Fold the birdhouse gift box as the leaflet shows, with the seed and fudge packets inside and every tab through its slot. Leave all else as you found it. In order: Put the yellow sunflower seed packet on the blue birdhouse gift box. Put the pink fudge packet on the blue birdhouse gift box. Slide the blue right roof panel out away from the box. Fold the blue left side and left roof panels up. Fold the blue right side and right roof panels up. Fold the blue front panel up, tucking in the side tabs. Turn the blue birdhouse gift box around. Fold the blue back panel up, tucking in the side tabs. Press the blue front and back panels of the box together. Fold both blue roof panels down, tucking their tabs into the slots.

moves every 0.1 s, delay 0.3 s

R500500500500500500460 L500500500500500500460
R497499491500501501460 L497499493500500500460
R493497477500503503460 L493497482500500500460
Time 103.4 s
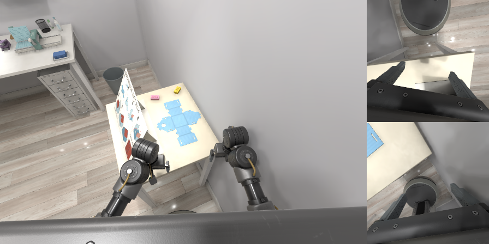C556 R546688322500600500600500502110e561645246 L466688309500600500400500498110e434646240

R488495461499505505500 L488495470500500500460
R484493450499506506460 L485493461
R483492445499507506466 L484493457
R482493444499507506500 L484493456
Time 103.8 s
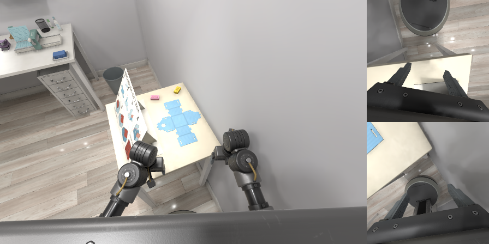C556 R544688316498600500600502500089e560646242 L465688305500600500400500498074e432646236

R483494445499507506500 L483494457
R483494446499507507500 L483493457
R485494451499507506500 L485494461
R486494457499506505500 L487495467
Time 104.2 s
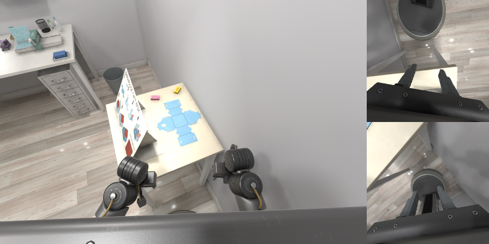C556 R538685296489599499599510491047e558645224 L459685290500600501400500498056e426645223

R490496471499504503500 L492497478
R496498486
hold
L500500501
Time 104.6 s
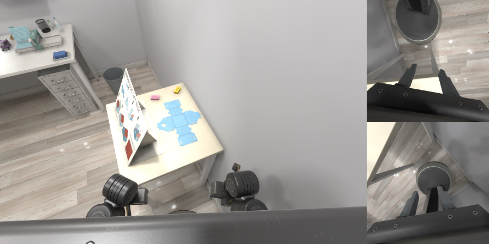C556 R532683278482598500597518482047e556640204 L453683276500600501400500498056e418641209

hold
hold
B501500505
B502500514
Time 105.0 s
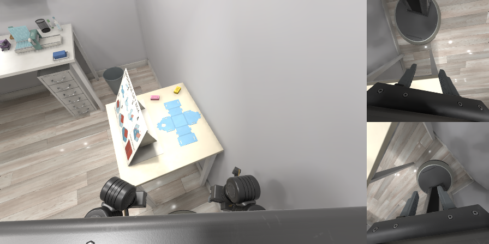C556 R531682276481598500597518481047e556638200 L452682274500600500400500498056e416640206

B504500525
L500500501500499500500 B506500534
R499500501 B508500542
B509500549
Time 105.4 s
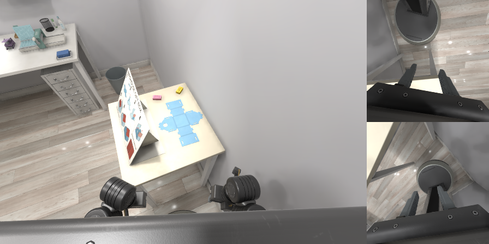C556 R531682276481598500597518481047e556638200 L452682274500600500400500498056e416640207

B510501557
B511501564
B513501570
L499500500 B514501575
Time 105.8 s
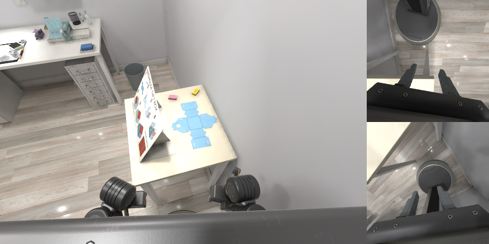C556 R531682276481598500597518481047e556638201 L452682274500600500400500497056e416640206

B514501579
R499500501 B514501582
R499500500 B515501583
R499500499500499501500 L500500499 B516501585
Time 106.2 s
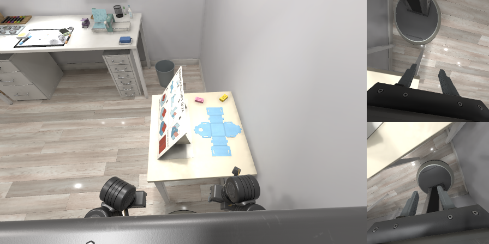C556 R531682276481598499597518481047e556638200 L452682274500600500400500497056e416640206

B515501584
R500500500500500500500 B515501583
B514501580
B514501577
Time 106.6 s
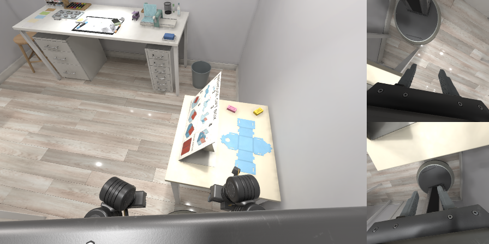C556 R531682276481598499597519482047e555638198 L452682274500600500400500497056e416640208

R500500500 B513501573
B512501566
B511501559
L500500500 B510501552
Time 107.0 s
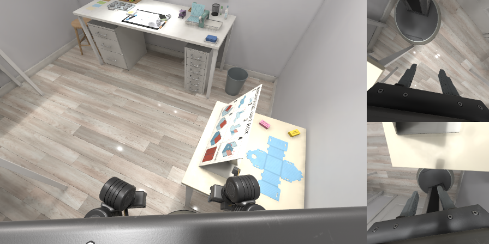C556 R531682276481598499597518482047e555638198 L452682274500600500400500497056e416640207

B508501544
B506500535
L501500500 B505500527
B503500518
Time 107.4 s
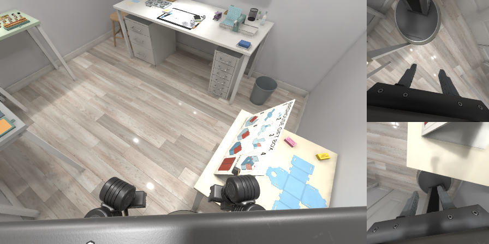C556 R531682276481598499597518482047e556638200 L452682274500600500400500497056e416640206

B501500509
R501500499
hold
hold
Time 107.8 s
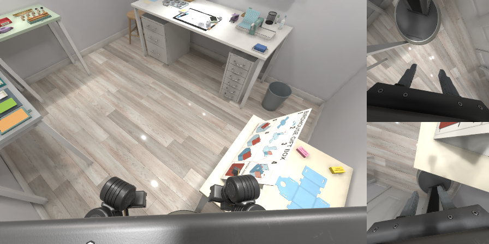C556 R531682276481598499597518482047e556638200 L452682274500600500400500497056e416640206

hold
hold
R512503492500502499500
R525507483501505498500
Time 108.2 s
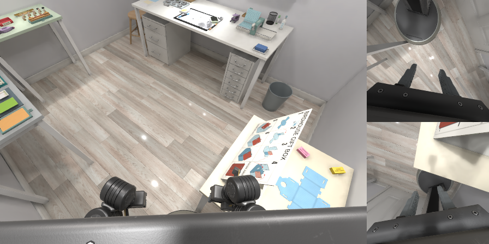C556 R531682276481598500597518482047e556638200 L452682274500600500400500497056e416640206

R538511474501508496500
R544512470501509496500
R548512470501510495500
R550510471500510495500
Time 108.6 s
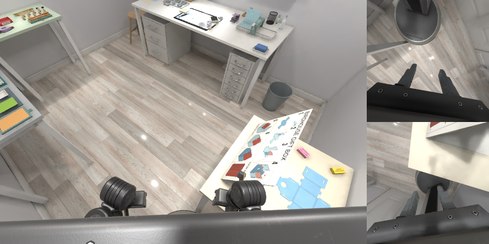C556 R537684272483598501596517478047e557637196 L452682274500600500400500497056e416640206

R555508474499510495500e479489488
R559505475497509496500e491499500
R565503479495509496500
R568501483494510496500
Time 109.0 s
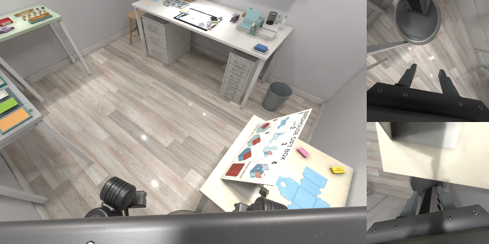C556 R555688260488599503593512466047e552629184 L452682274500600500400500497056e416640206

R569499492495513494500
R569498502496516493500
R567499515497519491500
R565500525499522489500
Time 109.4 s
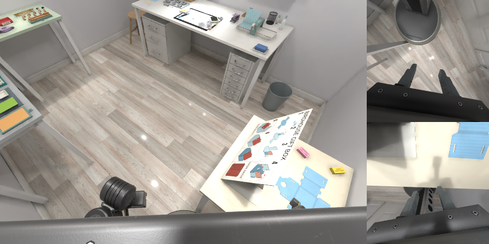C556 R579689252493600499588505453047e550630186 L452682274500600500400500497056e416640206

R564500533501524487500
R561500538502525486500
R558500540502525486500
R554500539503524487500
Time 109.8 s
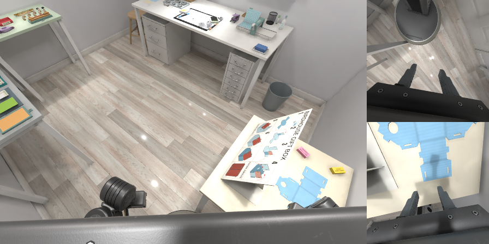C556 R608689259507600496570492429047e569637197 L452682274500600500400500497056e416640206

R546499533503520489500
R534499525502515491500
R519499514501508495500
hold
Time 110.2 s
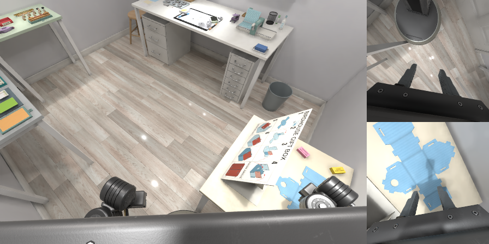C556 R629689274522597494543485411047e587639210 L452682274500600500400500497056e416640206

hold
hold
hold
hold
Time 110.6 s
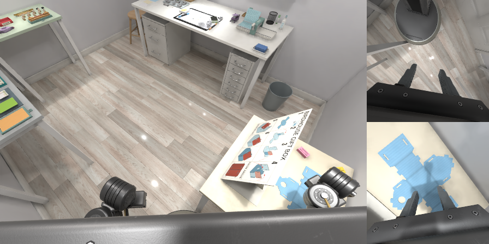C556 R634689277526596493535484408047e592638213 L452682274500600500400500497056e416640206

Re494501499
Re488503499
Re483505499
Re482505500
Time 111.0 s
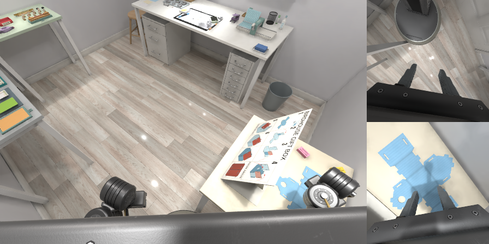C556 R634689277526596493536484408047e591638213 L452682274500600500400500497056e416640206

Re482505501
Re483505502
Re484505503
Re485505505
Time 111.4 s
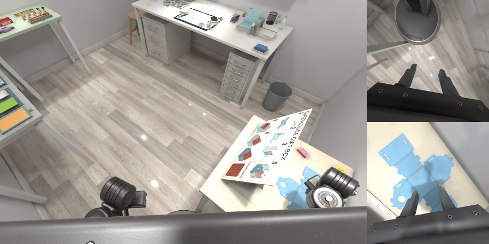C556 R634689277526596493536484408047e586640213 L452682274500600500400500497056e416640206

Re488503505
hold
hold
hold
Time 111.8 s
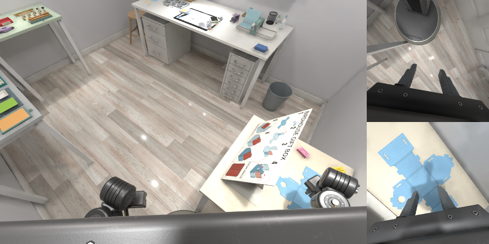C556 R633689277526596493536484408047e580641214 L452682274500600500400500497056e416640206

R512502508501502499500
R525503517502505499500
R540504527504507498500
R548505532505508498500
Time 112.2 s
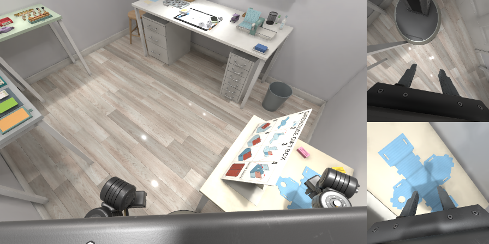C556 R634689277526596493535484408047e578642215 L452682274500600500400500497056e416640206

R553506535506509497500
R556505536506510497500
R557505537506510497500
R556505537506510497500
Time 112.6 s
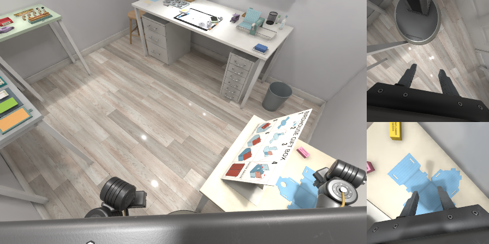C556 R649691287527596496526488404047e585643226 L452682274500600500400500497056e416640206

R555505536506509497500
R551504534505509498500
R543503528504507498500
R534502522504506498500
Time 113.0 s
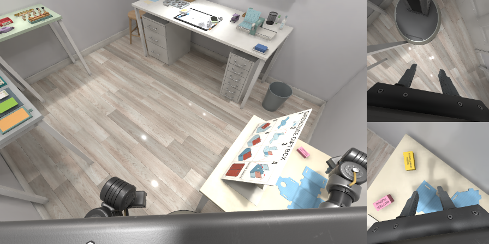C556 R671693301530595499513495401047e597639245 L452682274500600500400500497056e416640206

R520502512
hold
hold
hold
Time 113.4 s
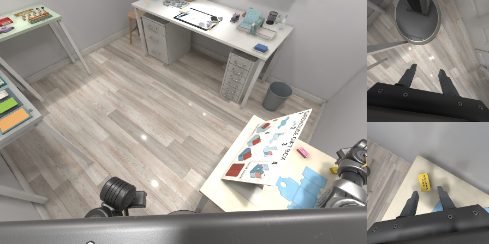C556 R686695311532595501504500400047e608631261 L452682274500600500400500497056e416640206

hold
hold
R500500501
hold
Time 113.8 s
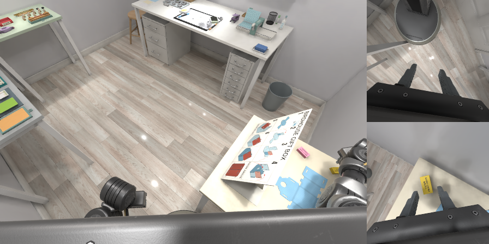C556 R687695311533595502504500400047e610629263 L452682274500600500400500497056e416640206

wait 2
R503509501500500500497
R507518502500500500496
R510524503
R511524502500500500497
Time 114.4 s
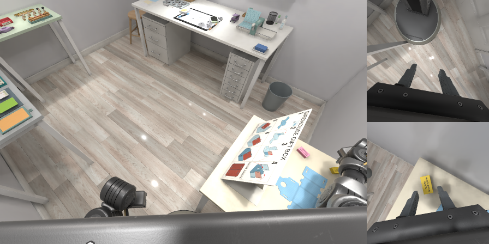C556 R687695311533595502504500400047e610629263 L452682274500600500400500497056e416640206

R508520502
R505514500500500500497
R502507500
R501502499500500499497
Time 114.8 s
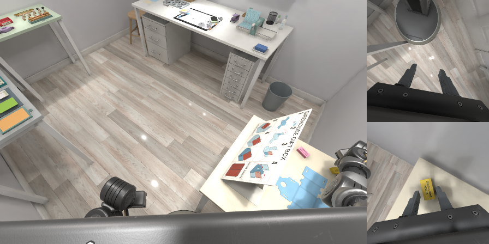C556 R690703312532595501504500400040e614625268 L452682274500600500400500497056e416640206

hold
R499500500500500500497
hold
R500500500500500500497
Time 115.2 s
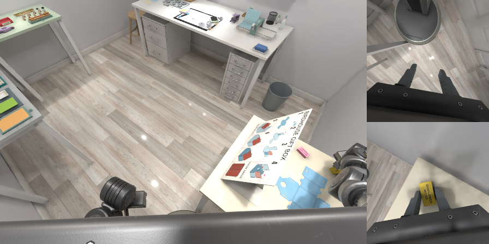C556 R692707312533595501504500400034e617621271 L452682274500600500400500497056e416640206

hold
R500497500500500500497
R499486500
R496475498500502500500
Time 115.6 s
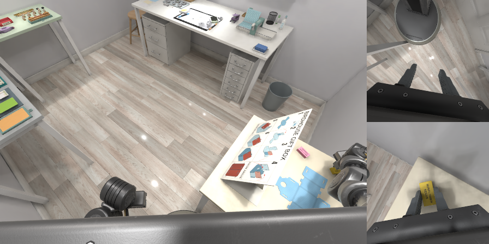C556 R692707312533594501504500400029e617621271 L452682274500600500400500497056e416640206

R483475488500507500500
R468482477500513500500e470531464
R453492467500518500500
R447498463500521500500
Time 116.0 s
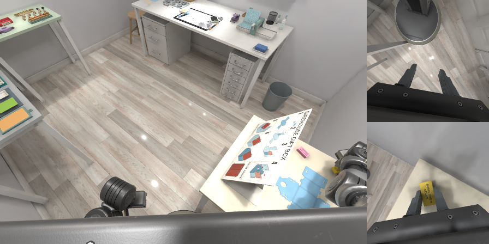C556 R691702312533594501503500400029e614624268 L452682274500600500400500497056e416640206

R443503461500522500500
R443504460500523500500
R442504460500523501500
R443503461500523501500
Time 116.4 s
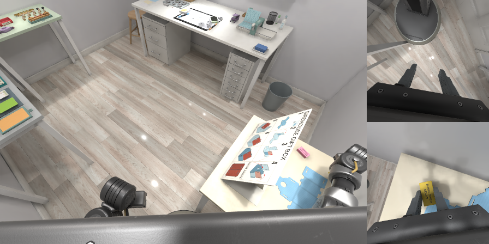C556 R676697302533594495483500402029e602636254 L452682274500600500400500497056e416640206

R445503462499523501500
R449503464499521500500
R457502469499518500500
R465502475500514501500
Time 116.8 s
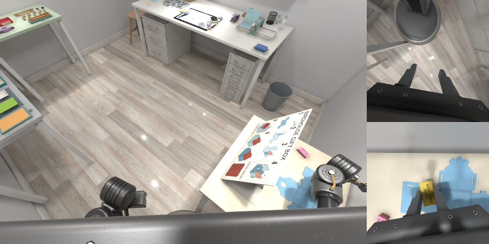C556 R654698287529595486454501411029e594641235 L452682274500600500400500497056e416640206

R479501485500509501500
hold
hold
hold
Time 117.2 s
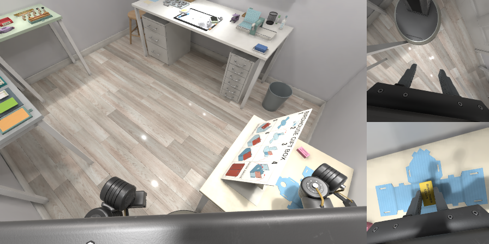C556 R636699275525595479433501426029e595638220 L452682274500600500400500497056e416640206

hold
hold
R500509499
R500518499
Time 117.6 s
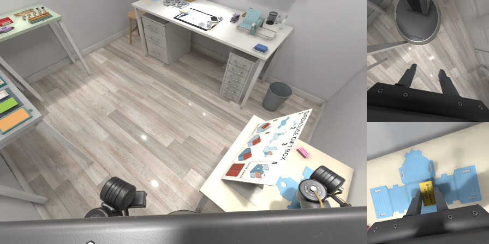C556 R635699274524595478432500427029e595638220 L452682274500600500400500497056e416640206

R500520499
R500515500500500500510
hold
hold
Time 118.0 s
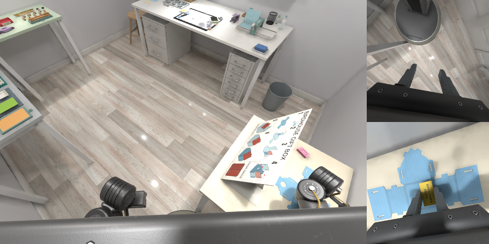C556 R635702274524595478432500427029e592640221 L452682274500600500400500497056e416640206

R500500499
R499498500
R497489503
R497478509500497499535
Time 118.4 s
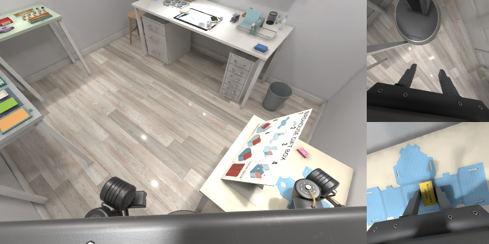C556 R635706274524595478432500427039e589641223 L452682274500600500400500497056e416640206

R506476520502488496500
R516481533504478494500
R527488545506469492500
R531491553507464492500
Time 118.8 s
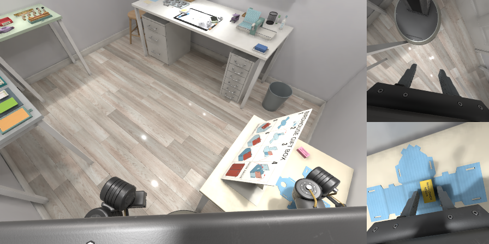C556 R634702275524595478432501426053e593640222 L452682274500600500400500497056e416640206

R531493557505462494500e466514531
R528495559502463498500e476509543
R524497562498464503500
R519500564494465507500
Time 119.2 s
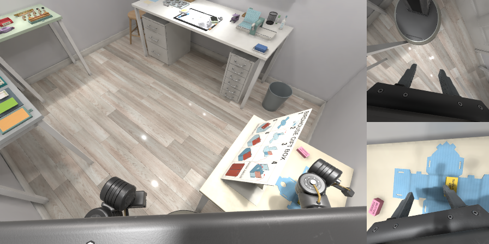C556 R643697291538593496464511407074e590641226 L452682274500600500400500497056e416640206

R514501564491467509500
R511501562489470511500
R508500551490476510500
R506499538493482508500
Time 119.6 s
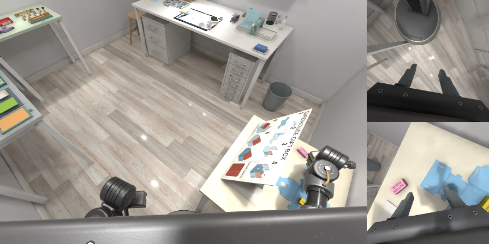C556 R653695314533594512510509401074e587642246 L452682274500600500400500497056e416640206

R503500520496490504500
hold
hold
hold
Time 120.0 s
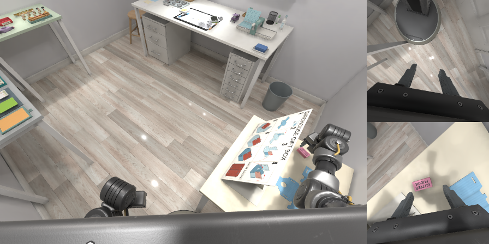C556 R657696333517598508542500409074e598633269 L452682274500600500400500497056e416640206

hold
R502514503500499500497
R505526505500499500496
R505529505
